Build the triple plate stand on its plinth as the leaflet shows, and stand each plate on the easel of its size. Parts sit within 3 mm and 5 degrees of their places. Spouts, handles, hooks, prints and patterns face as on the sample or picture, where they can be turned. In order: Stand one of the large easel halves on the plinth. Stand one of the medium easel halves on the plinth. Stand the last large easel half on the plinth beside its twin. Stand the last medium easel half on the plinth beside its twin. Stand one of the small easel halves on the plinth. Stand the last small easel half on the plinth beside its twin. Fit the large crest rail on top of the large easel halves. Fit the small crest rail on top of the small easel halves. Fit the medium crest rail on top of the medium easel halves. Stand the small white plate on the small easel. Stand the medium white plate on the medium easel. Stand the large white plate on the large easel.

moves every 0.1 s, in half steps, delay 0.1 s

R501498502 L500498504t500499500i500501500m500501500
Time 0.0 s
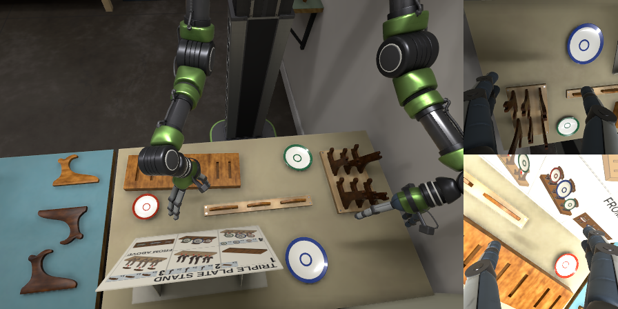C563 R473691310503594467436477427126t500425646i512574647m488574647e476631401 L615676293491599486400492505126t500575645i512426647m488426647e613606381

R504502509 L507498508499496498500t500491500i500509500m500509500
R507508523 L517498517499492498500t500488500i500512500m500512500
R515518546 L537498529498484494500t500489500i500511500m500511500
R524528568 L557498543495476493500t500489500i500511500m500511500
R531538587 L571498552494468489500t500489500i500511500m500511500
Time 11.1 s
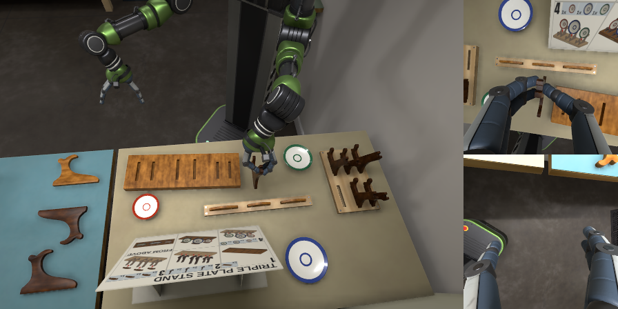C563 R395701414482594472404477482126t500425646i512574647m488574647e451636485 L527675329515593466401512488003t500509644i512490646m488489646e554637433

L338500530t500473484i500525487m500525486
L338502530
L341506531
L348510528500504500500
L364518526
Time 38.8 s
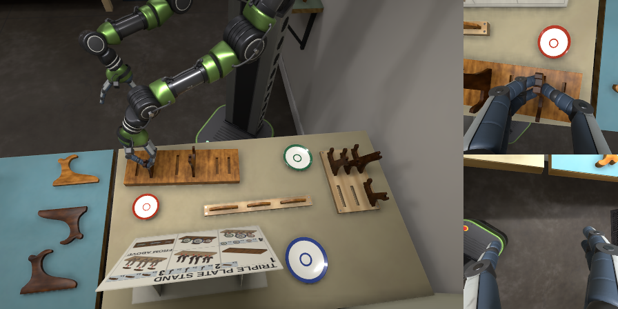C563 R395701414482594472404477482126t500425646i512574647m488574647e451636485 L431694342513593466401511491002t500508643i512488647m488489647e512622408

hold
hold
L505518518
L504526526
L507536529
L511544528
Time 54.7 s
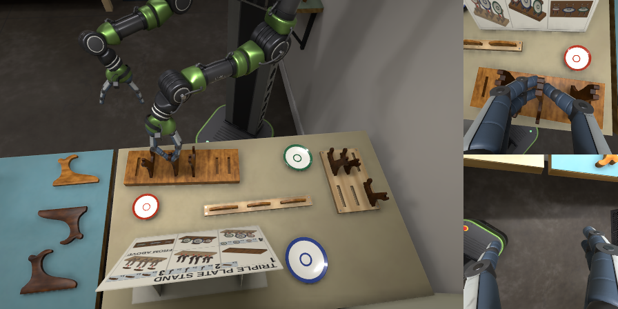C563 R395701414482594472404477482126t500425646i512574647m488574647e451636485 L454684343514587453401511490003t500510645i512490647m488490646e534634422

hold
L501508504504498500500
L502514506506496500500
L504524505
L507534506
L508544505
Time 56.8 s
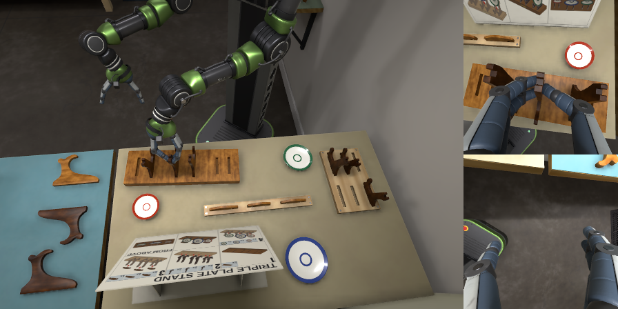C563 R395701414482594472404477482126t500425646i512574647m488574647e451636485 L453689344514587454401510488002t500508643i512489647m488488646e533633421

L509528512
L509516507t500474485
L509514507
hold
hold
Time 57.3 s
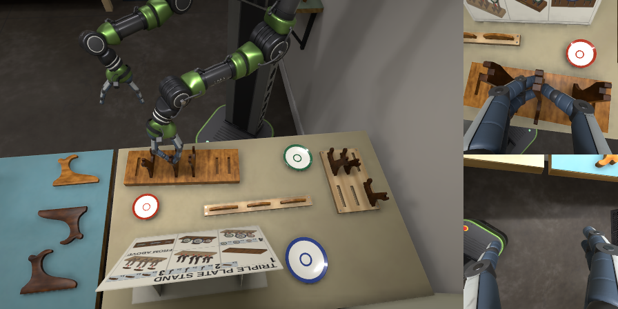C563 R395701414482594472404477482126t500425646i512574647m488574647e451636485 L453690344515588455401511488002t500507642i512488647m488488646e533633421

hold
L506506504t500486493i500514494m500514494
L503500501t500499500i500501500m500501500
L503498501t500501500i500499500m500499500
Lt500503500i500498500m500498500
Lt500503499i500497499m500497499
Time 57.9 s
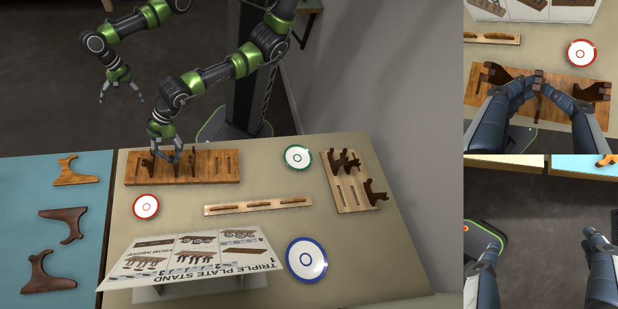C563 R395701414482594472404477482126t500425646i512574647m488574647e451636485 L453690344515588455401511488006t500509643i512486648m488485647e533633421

Lt500507500i500494499m500495499
Lt500508502m500496500
Li500497500
Lt500504502
L502496499
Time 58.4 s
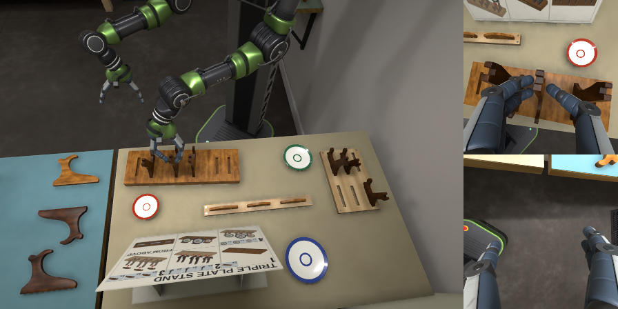C563 R395701414482594472404477482126t500425646i512574647m488574647e451636485 L453690344515588456401511488020t500518645i512481647m488481647e533633421

L502482499t500502501
L503462501
L507430502
L516404502
L538386505500498500500
L567382509500496500500
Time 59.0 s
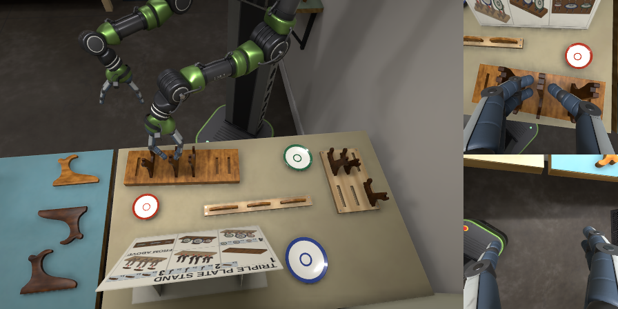C563 R395701414482594472404477482126t500425646i512574647m488574647e451636485 L454681344515588456401511488022t500520646i512481647m488481647e534633421

L601400513500492500500
L629426517498490501500
L648460518498490501500
L657486519500490500500
L659508519500490500500
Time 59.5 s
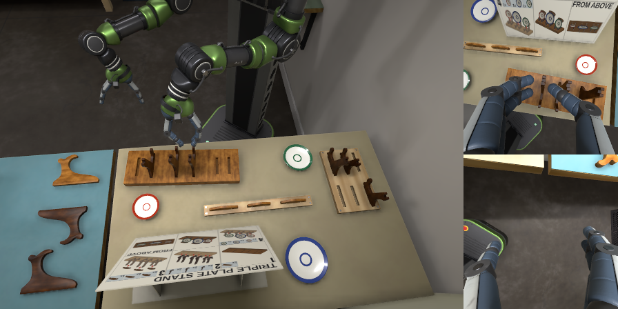C563 R395701414482594472404477482126t500425646i512574647m488574647e451636485 L473663346516588456402510484022t500520646i512481647m488481647e545636428

L659520519500488500500
L658524517500490500500
L658524517498490501500
L658520515
L659516512500494500500
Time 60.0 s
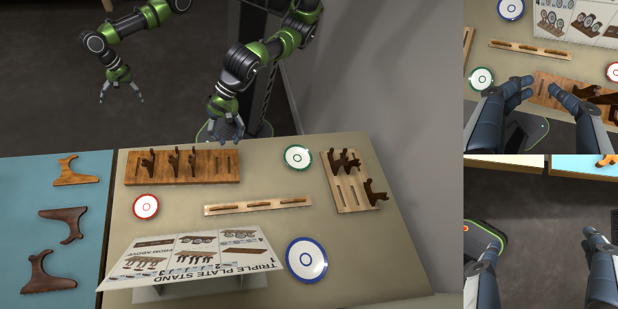C563 R395701414482594472404477482126t500425646i512574647m488574647e451636485 L501665349518589457403509478022t500520646i512481647m488481647e561637445

L660510510
L661506507499496498500
L660500503
L659496502497500499500
L660490499499502498500
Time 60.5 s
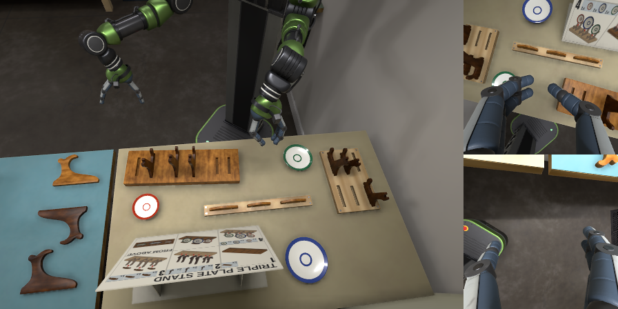C563 R395701414482594472404477482126t500425646i512574647m488574647e451636485 L537668352519589458404509475022t500520646i512481647m488481647e561633463

L659486497499504498500
L661482495499504498500
L662482492499506498500
L662488492501506497500
L662500492501506497500
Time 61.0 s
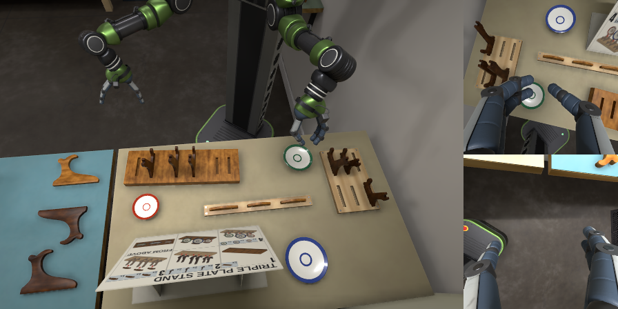C563 R395701414482594472404477482126t500425646i512574647m488574647e451636485 L568666351518588456403508477022t500520646i512481647m488481647e547634458

L658522493501506497500
L649546492501506497500
L628580494
L601606496501504497500
L568620498
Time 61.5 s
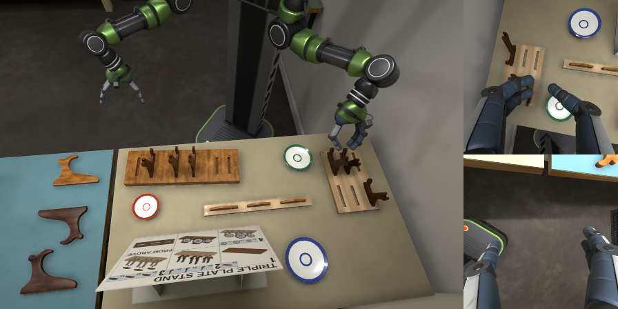C563 R395701414482594472404477482126t500425646i512574647m488574647e451636485 L598671349517588456402509482022t500520646i512481647m488481647e551637441

L539616500
L516596502
L506572504
L501542504
L501520502
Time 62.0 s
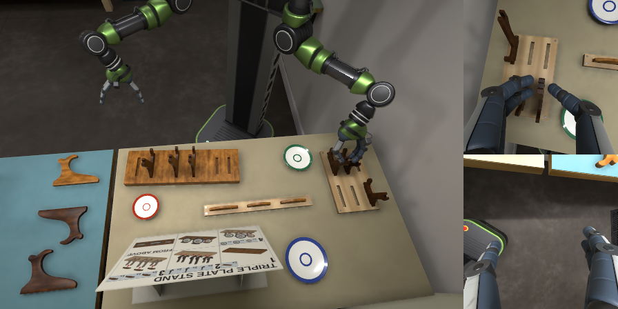C563 R395701414482594472404477482126t500425646i512574647m488574647e451636485 L607692348517588456402510483022t500520646i512481647m488481647e554637437

hold
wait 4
L499500503
hold
L497500503
hold
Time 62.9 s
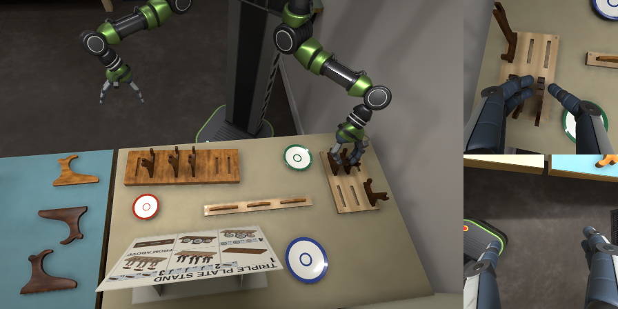C563 R395701414482594472404477482126t500425646i512574647m488574647e451636485 L607695348517588456402510483022t500520646i512481647m488481647e554637437

L499498503
hold
hold
Lt500495500i500505500m500505500
hold
Lt500495500i500505500m500505500
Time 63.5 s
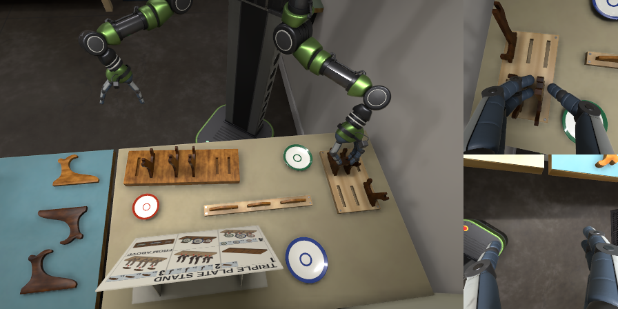C563 R395701414482594472404477482126t500425646i512574647m488574647e451636485 L607695348517588456402510483018t500518646i512483647m488483647e554637437

Lt500495500i500506500m500505500
Lt500495500i500505500m500505500
Lt500495500i500506500m500505500
Lt500499500i500503500m500503500
Lt500488495i500509496m500509496
Lt500477487i500518491m500518491
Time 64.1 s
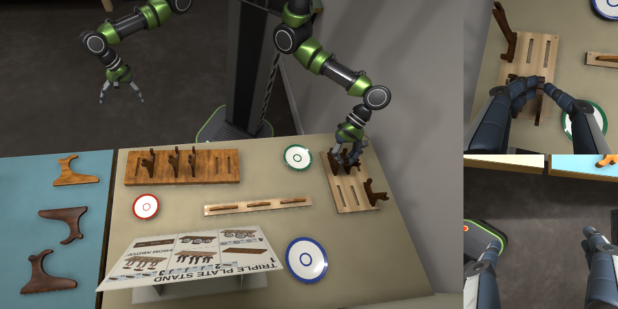C563 R395701414482594472404477482126t500425646i512574647m488574647e451636485 L607695348517588456402510483007t500512646i512489647m488488647e554637437

Lt500469480i500524487m500524487
L501490502t500471481
L501476502t500471482i500525487m500524487
L485458501
L459444499
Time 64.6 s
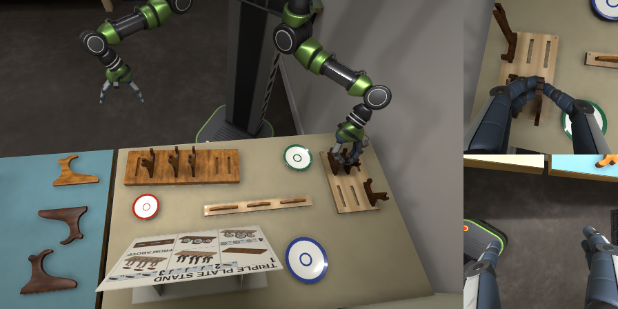C563 R395701414482594472404477482126t500425646i512574647m488574647e451636485 L607695348517588456402510483003t500510644i512490647m488490646e554637437

L426436496
L398432492
L382430489
L374430488
L370430490
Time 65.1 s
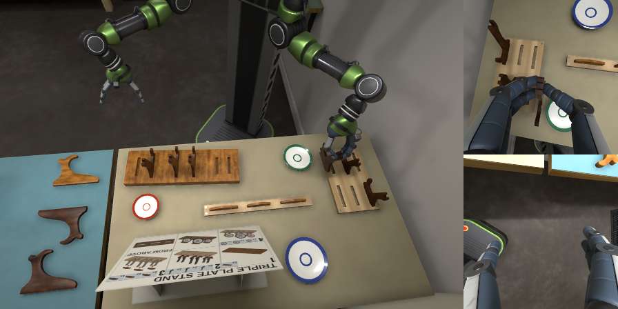C563 R395701414482594472404477482126t500425646i512574647m488574647e451636485 L593682347518588456402511483003t500510644i512490647m488490646e550637444

L370432490
L374434490
L385440490
L404450494
L428462495
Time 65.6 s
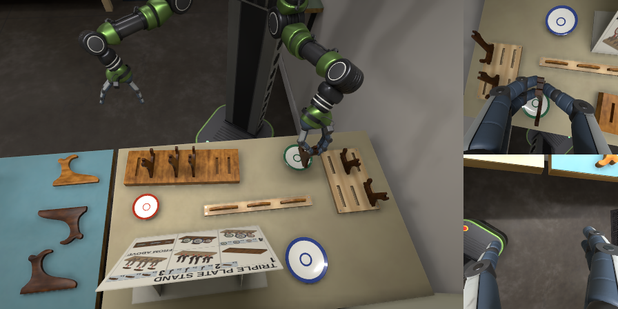C563 R395701414482594472404477482126t500425646i512574647m488574647e451636485 L567669344518588456402511483003t500510644i512490647m488490646e550636453

L452476499
L476486498
hold
hold
Lt500472483i500525486
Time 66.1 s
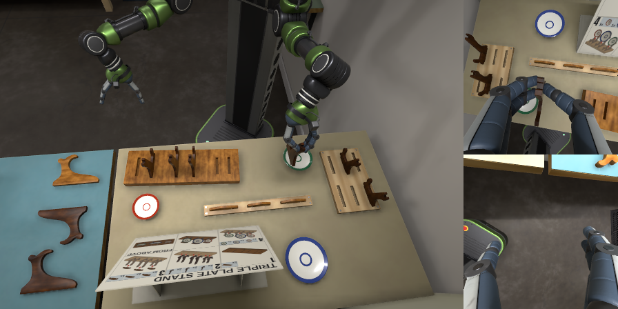C563 R395701414482594472404477482126t500425646i512574647m488574647e451636485 L557664343517588456402511483003t500510644i512490647m488490646e553636453

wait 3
R501504502 L501504502
R501516502e499516498 L501516502e500516500
R501534502e499534498 L501534504e501534502
R501552502e499550498 L501554504e499550503
R501562502e499556498 L501562502e499556503
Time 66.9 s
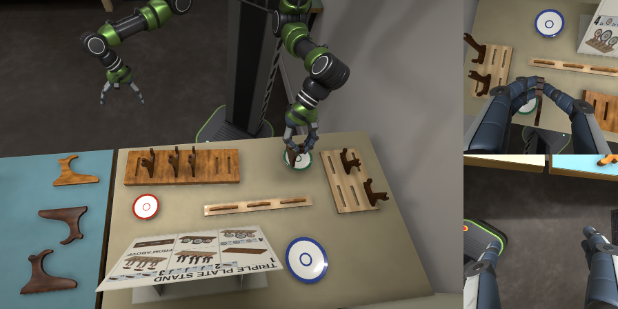C563 R395703414482594472404477482126t500425646i512574647m488574647e451638485 L557666343517588456402510483003t500510644i512490646m488490646e552637453

R500564500e499556498 L501564502e499556503
R501558502e500556500 L501558502e500556500
R501550502e500556500 L501552502e500556500
R503538501e501554502 L503538501m500525486e500554496
hold
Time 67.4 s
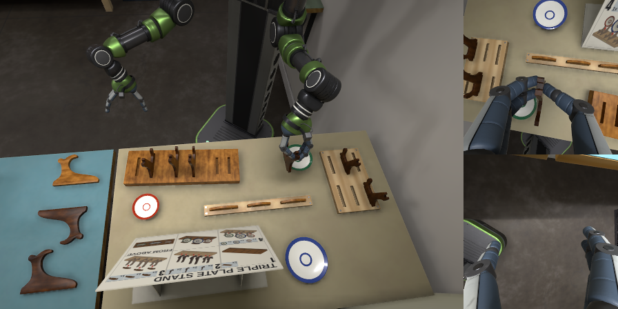C563 R395715414482594472404477482126t500425646i512574647m488574647e451649485 L557679343517588456402510483003t500510644i512490646m488490646e552648454

hold
R501502502
L501500502
hold
hold
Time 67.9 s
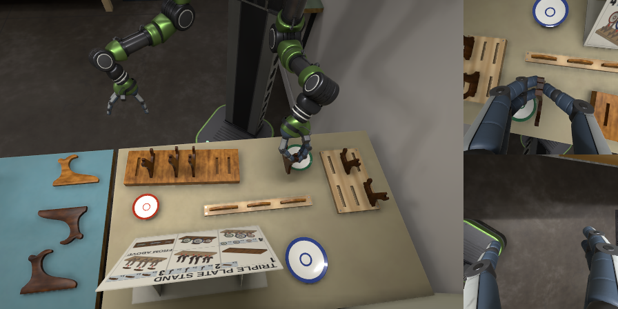C563 R395718414482594472404477482126t500425646i512574647m488574647e451654485 L557681343517588456402510483003t500510644i512490646m488490646e552653453

L499482503
L494460502
L481428501498504501500t500473484
L462406502499506503500
L430394501499510503500
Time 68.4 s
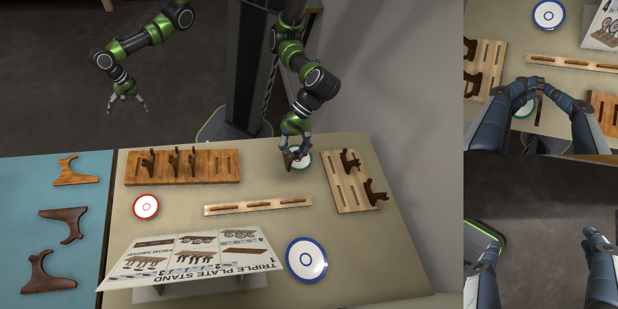C563 R395718414482594472404477482126t500425646i512574647m488574647e451654485 L556676343517588456402510483003t500510644i512490646m488490646e553653452

L402398501501514502500
L376414500501516502500
L359434500499520503500
L351450501499520503500
L346462501500522504500
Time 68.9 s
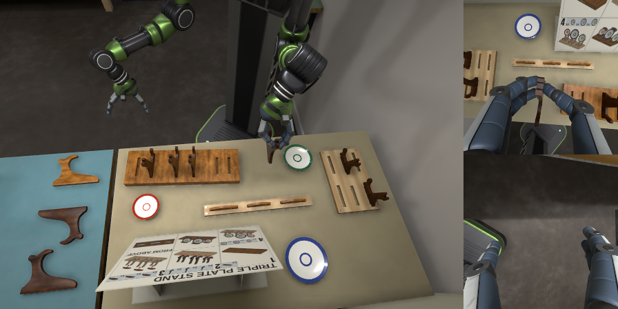C563 R395718414482594472404477482126t500425646i512574647m488574647e451654485 L534657343511588454401509494003t500510644i512490646m488490646e556654442

L344470501500520504500
L342474500500518504500
L342476500499514503500
L342476500499510503500
L342476500499508503500
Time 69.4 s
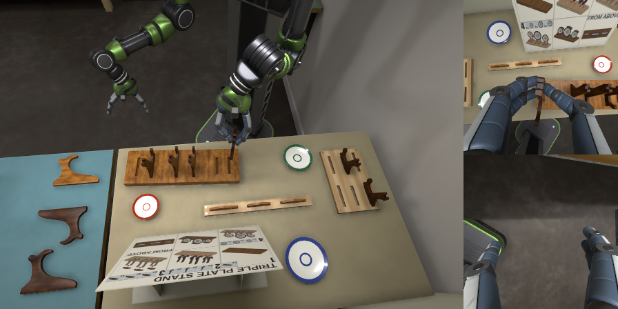C563 R395718414482594472404477482126t500425646i512574647m488574647e451654485 L502651342504588452400508505003t500510644i512490646m488490646e551654429

L340476501499504503500
L340476501
L340476501498498501500
L342476500498494501500
L342476500500490500500
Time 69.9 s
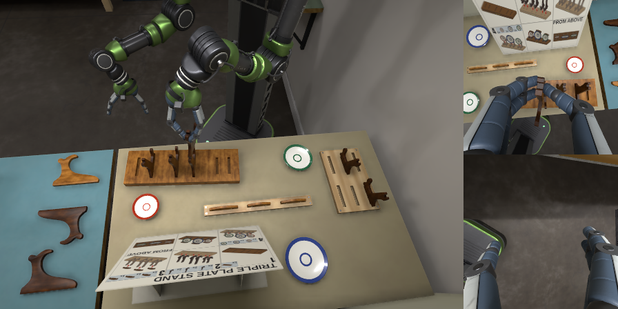C563 R395718414482594472404477482126t500425646i512574647m488574647e451654485 L473647342503588452401508507003t500510644i512490646m488490646e536650416

L342482500500486500500
L342492502500484500500
L346516501499484498500
L355542502499486498500
L371576500497488499500
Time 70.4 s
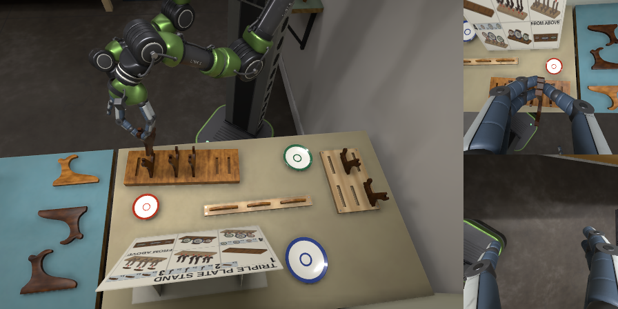C563 R395719414482594472404477482126t500425646i512574647m488574647e451654485 L438646341510588453401510497003t500510644i512490646m488490646e514641409

L393604500498490501500
L423630499498492501500
L447644501
L470646501501498502500
L485638499501498502500
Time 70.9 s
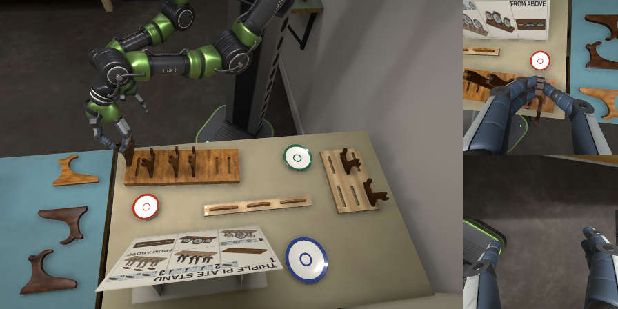C563 R395719414482594472404477482126t500425646i512574647m488574647e451654485 L418668341514587453401511490003t500510644i512490646m488490646e503634409

L496614500
L502584499
L504548500t500473485i500526486m500526486
hold
hold
